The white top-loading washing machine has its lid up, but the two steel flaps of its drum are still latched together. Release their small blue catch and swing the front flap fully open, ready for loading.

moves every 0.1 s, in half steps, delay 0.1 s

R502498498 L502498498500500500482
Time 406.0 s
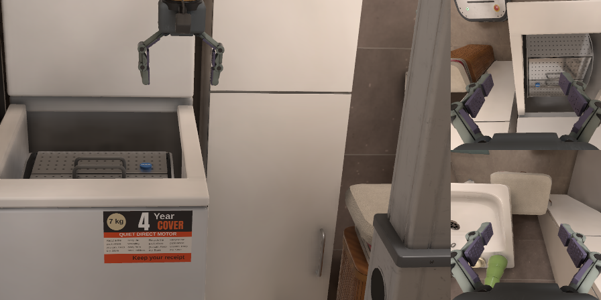C524 R618601625500600500401500490106e626571549 L485607561500600500401500490106e454534487

L495502505502504502500
L482510517505512503465
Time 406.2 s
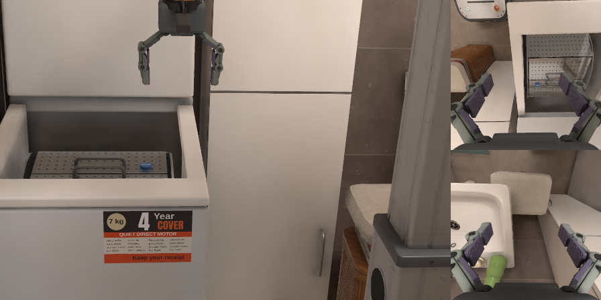C524 R618601625500600500401500490106e627571549 L485607561500600500401500490106e454534487

L469522535507522505500
L457534551509532507460
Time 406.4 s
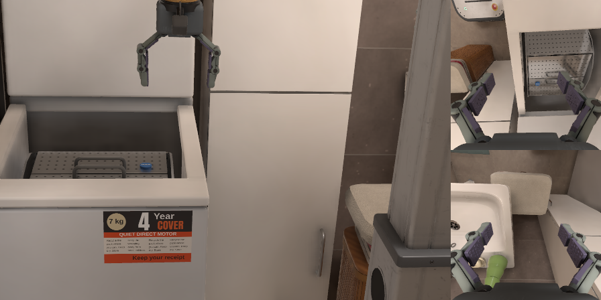C524 R618601625500600500401500490106e626571549 L483609563499600501400499494097e456537487

L453542560509538509461
L451546564512542510460
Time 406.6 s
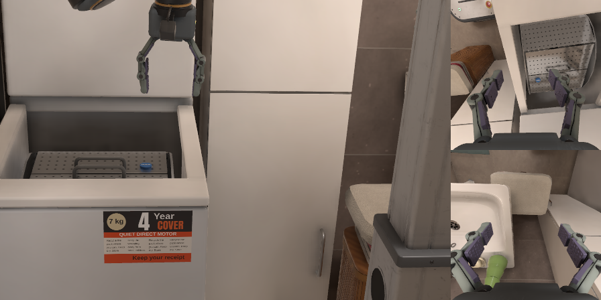C524 R618601625500600500401500490106e626571549 L479612568498600504400498503071e460545486

L453546564512544512472
L457546563514546512469
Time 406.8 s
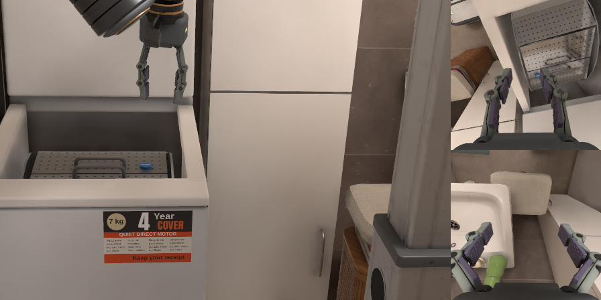C524 R618601625500600500401500490106e626571549 L474616574496600507401495516041e466554488

L459544561514546512500
L463544559514546512471
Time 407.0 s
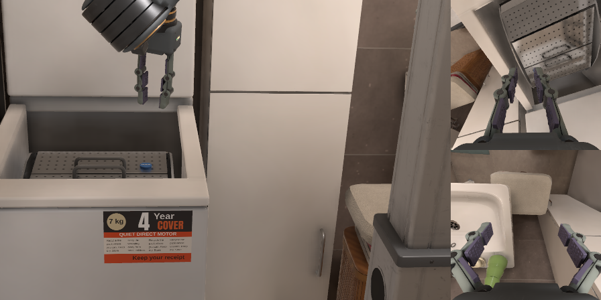C524 R618601625500600500401500490106e626571548 L471620579495599511405492529023e470559491

L466542554514544512500
L470542551514544510500
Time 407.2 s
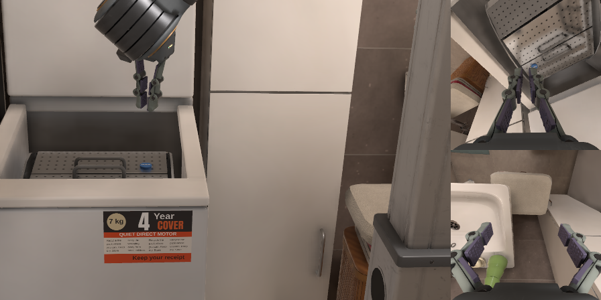C524 R618601625500600500401500490106e626571548 L467624584494599516410488541005e473563493

L475540548514544510500
L479540548514544512500
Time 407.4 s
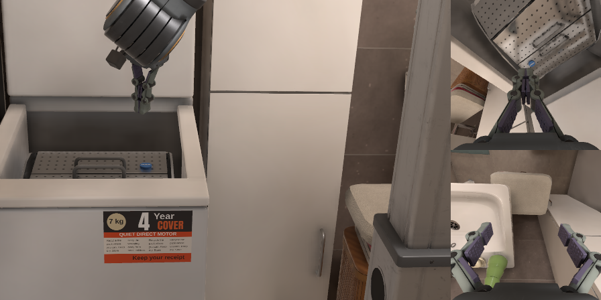C524 R618601625500600500401500490106e626571548 L465628589494598520416484552000e476565496

L483538543514544512500
L486538541514546512500
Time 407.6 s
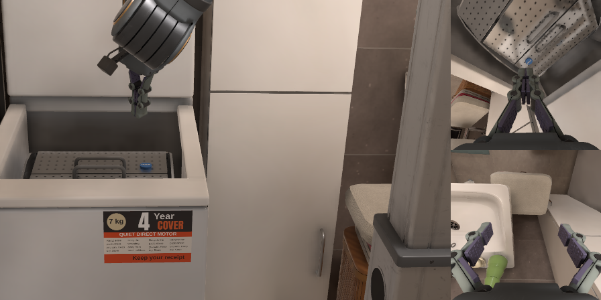C524 R618601625500600500401500490106e626571548 L463631592494597523422481559000e478567498

L490536538514546510500
L493536535516546510500
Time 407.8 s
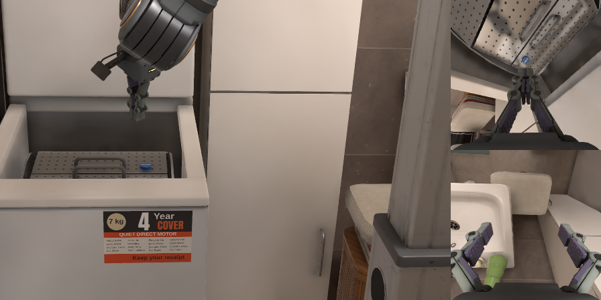C524 R618601625500600500401500490106e626571548 L462634596494596528431476568000e480568500

L497534533516544510500
L500534528514544510500
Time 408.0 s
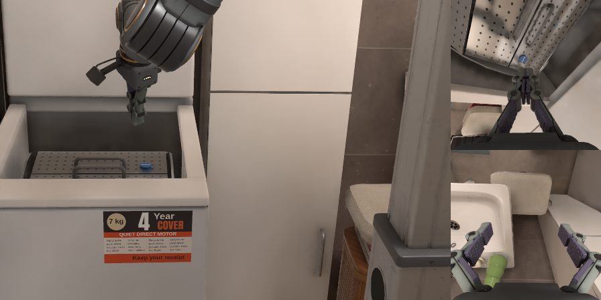C524 R618601625500600500401500490106e626571548 L461639600496594533444471578000e482569503

L506534525514544510500
L510532523514544512500
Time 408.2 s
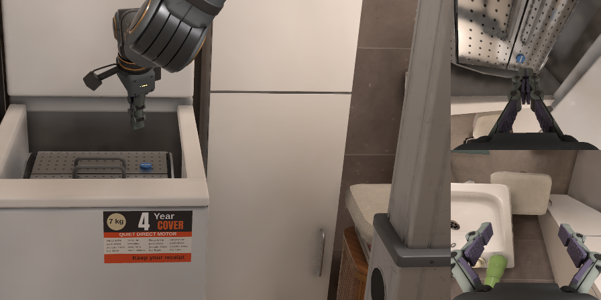C524 R618601625500600500401500490106e626571548 L461642602499593537456466583000e483570504

L515532520514544510500
L517528518514542510500
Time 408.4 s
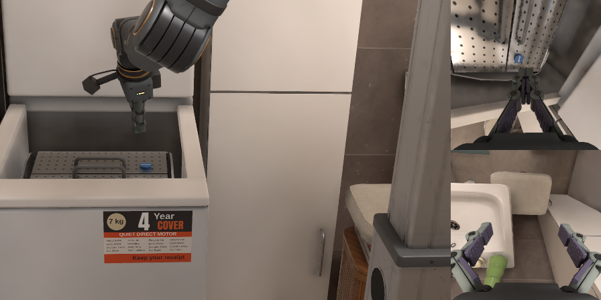C524 R618601625500600500401500490106e626571548 L462645604501591541468462587000e484570506

L516524512511536508500
L515518506509528507500
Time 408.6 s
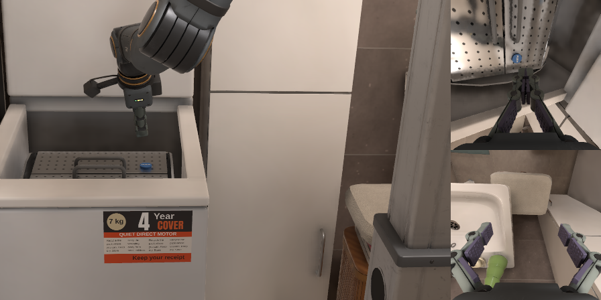C524 R618601625500600500401500490106e626571548 L463648606504590544480458588000e486571507

L511510502505518505500
L506504501
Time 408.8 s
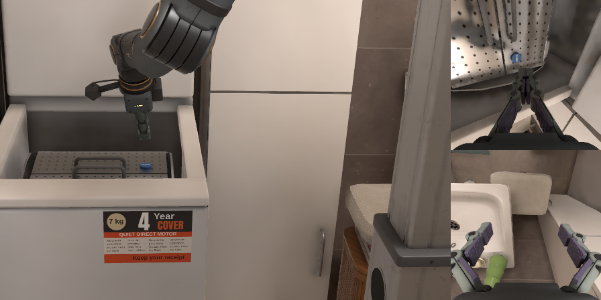C524 R618601625500600500401500490106e626571548 L464650607506589546488455589000e486571508

hold
hold
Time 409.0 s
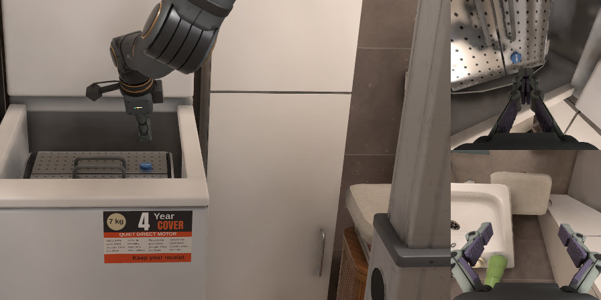C524 R618601625500600500401500490106e626571548 L465650607506589546491455589000e487572508

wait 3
L502494498
L503494495
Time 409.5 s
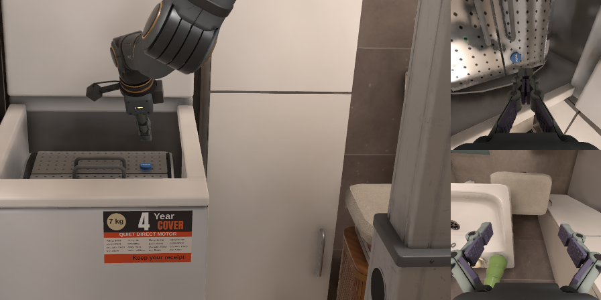C524 R618601625500600500401500490106e626571548 L465650607506589546491455589000e487572509

hold
hold
